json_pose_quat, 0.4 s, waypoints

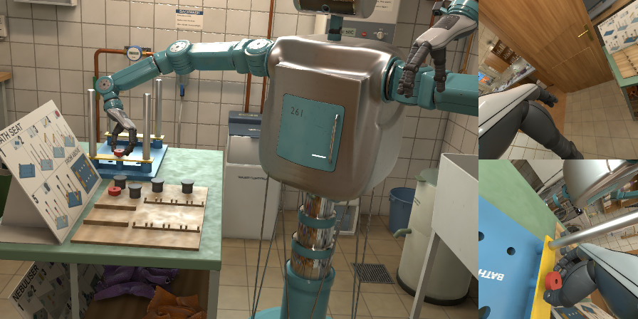R 323 -601 88, 34 6 -94, -18 98 0, 38, tips 15 20 125, 21 73 125, 4 73 125. L 354 360 474, 1 0 -100, -97 26 -1, 96, tips 15 12 123, 21 -106 124, 4 -106 125. Base. Camera 1266 641 610, -75 -58 -33, -63 77 8
{"right": {"position": [0.323, -0.601, 0.088], "rotation": [0.175, -0.089, 0.981, 0.015], "gripper": 0.038, "thumb": [0.015, 0.020, 0.125], "index": [0.021, 0.073, 0.125], "middle": [0.004, 0.073, 0.125]}, "left": {"position": [0.354, 0.360, 0.474], "rotation": [0.002, -0.609, 0.793, -0.002], "gripper": 0.096, "thumb": [0.015, 0.012, 0.123], "index": [0.021, -0.106, 0.124], "middle": [0.004, -0.106, 0.125]}, "base": [0.000, 0.000, 0.000]}

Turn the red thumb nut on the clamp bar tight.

{"right": {"position": [0.324, -0.601, 0.088], "rotation": [0.170, -0.085, 0.982, 0.012], "gripper": 0.029, "thumb": [0.015, 0.026, 0.125], "index": [0.021, 0.068, 0.125], "middle": [0.005, 0.068, 0.125]}}
